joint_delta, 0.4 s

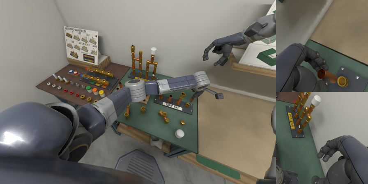R joints 24 91 -42 54 75 -94 -22, 632 -162 1184, 0 0 -100, 68 73 0, 39, tips 15 20 124, 24 74 125, 6 74 125, -10 40 66, -21 39 60. L joints -17 73 -66 46 43 -63 32, 592 -191 939, 0 1 -100, -86 50 1, 14, tips 15 -33 124, 24 -61 125, 6 -62 125, -10 -43 56, -22 -42 51. Torso joints 590. Base. Head 22 51. Camera 106 26 1446, 59 24 -78, 37 -93 0

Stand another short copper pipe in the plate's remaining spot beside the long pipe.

R500502501498501499500499t500500500i500499500m500500500r500500500l500500499 L497476473479496547511486t501488496i499505498m500507497r500501500l500500499 T499 B500500500
